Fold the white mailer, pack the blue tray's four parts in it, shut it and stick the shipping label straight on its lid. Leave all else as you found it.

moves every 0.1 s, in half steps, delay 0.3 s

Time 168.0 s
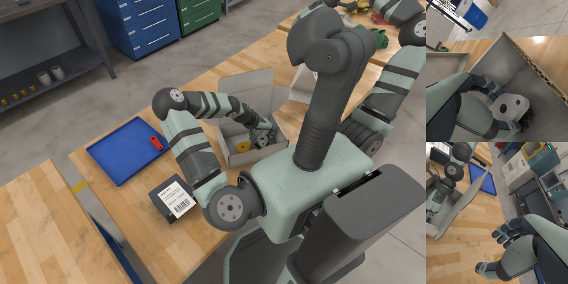C550 R566612456500600500400500506044t512512605i518568605m503568605r489568602e618583398 L532693414500600500409500458044t514491605i521435606m506434605r491464546e459607372

L444430485500498500500r500501505
L406464475500496500500t499498500
L385490469500494500500r500500502
L376504469500494500500
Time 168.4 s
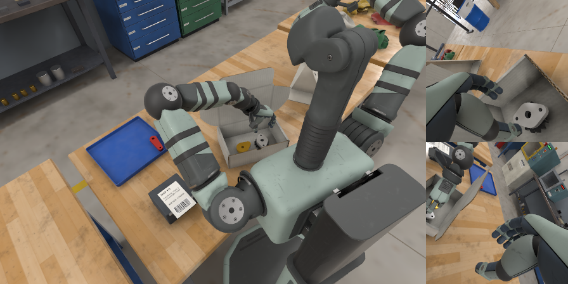C550 R566612456500600500400500506044t512512605i518568605m503568605r489568602e618583398 L530675414500600500409500458052t513494604i520429606m506429605r492466552e457598365

L377510471500494500500t500499500r500500501e432526424
L379510470500494500500e438530423
L378510468498496501500e450526424
L378510468498496501500e461526428
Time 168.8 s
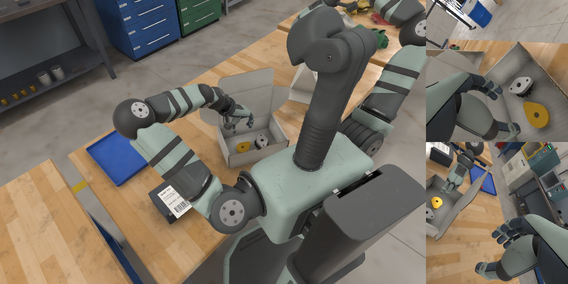C550 R566612456500600500400500506044t512512605i518568605m503568605r489568602e618583398 L507671408500600500411500454050t512492604i520429606m505430605r492466555e442597348

L376510469501494502500
L378512472501492502500
L378512486498492501500
L379514503498492501500
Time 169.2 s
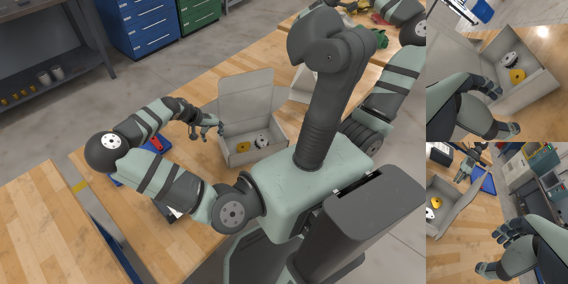C550 R566612456500600500400500506044t512512605i518568605m503568605r489568602e618583398 L479674402501600500413501451050t512492605i520429606m505430605r491466555e430604330

L382518528501490502500
L390520549501488502500
L399522567498486501500
L410522575498486501500
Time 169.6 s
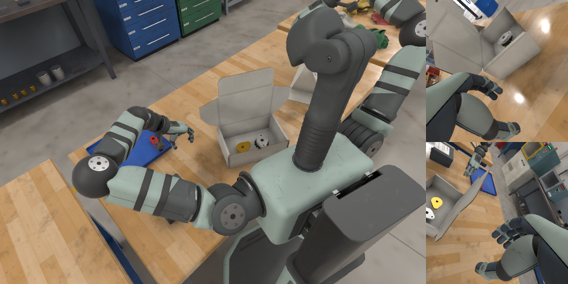C550 R566612456500600500400500506044t512512605i518568605m503568605r489568602e618583398 L452677399501600500416501446050t513492605i520429606m505430605r491466555e426608321

L426518567501490502500
L445512551503492501500
L471504527
L493500508501498502500
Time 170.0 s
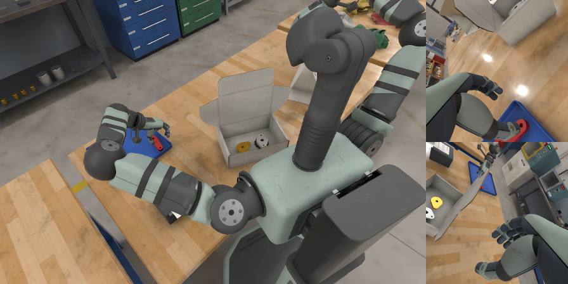C550 R566612456500600500400500506044t512512605i518568605m503568605r489568602e618583398 L429682412501600499422500438050t513492605i520429606m505430605r491466555e427611335

hold
hold
L503528496500502500500t500498500i500501500m500502500
L503558496500506500500t500496500i500504500m500504500
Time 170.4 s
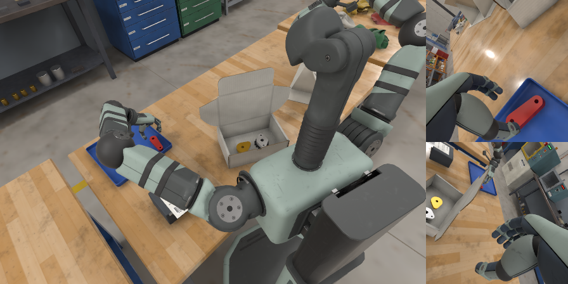C550 R566612456500600500400500506044t512512605i518568605m503568605r489568602e618583398 L421684420500600500424500435050t513492605i520429606m505430605r491466555e428615343

L501560497t501490499m500505499r500500499
L501546497t500499500i500501500m500501500r501500500
L501536497t500499500i500501500m500501500
L501528497t499502500r500500501
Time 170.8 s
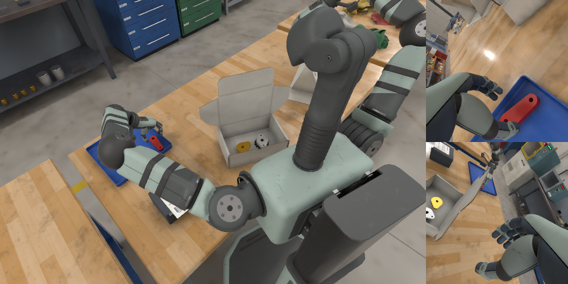C550 R566612456500600500400500506044t512512605i518568605m503568605r489568602e618583398 L421690420500600500423500437047t513490605i520431606m505431606r491466555e428618345

L501516497
hold
Lm500499500
hold
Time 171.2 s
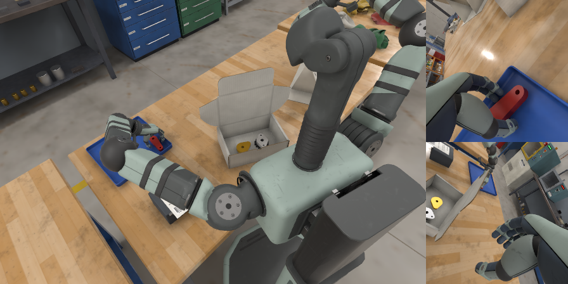C550 R566612456500600500400500506044t512512605i518568605m503568605r489568602e618583398 L421699419500600500422500437041t513487604i520433606m505435605r492466555e427622346

L502500499t500498500i500502499m500501500
Lt500495500i500506499m500505500
Lt500492500i500509500m500508500
Lt500489500i500510500m500511500
Lt500489500i500511500m500512500
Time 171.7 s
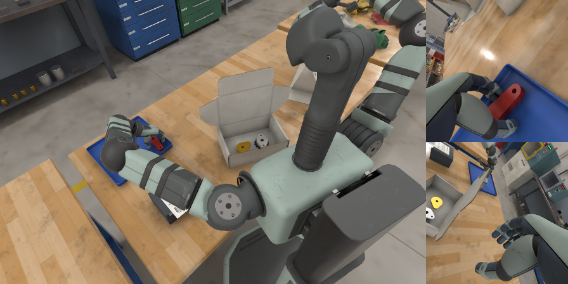C550 R566612456500600500400500506044t512512605i518568605m503568605r489568602e618583398 L421700419500600500422500437039t512487604i520434605m505436605r492466556e427623346

Li500511500m500510500
Lt501488497i499504499m500505497r500500499
Lt503472489i498509496m499511493r500500497
L500498496t505462481i497513493m499516490
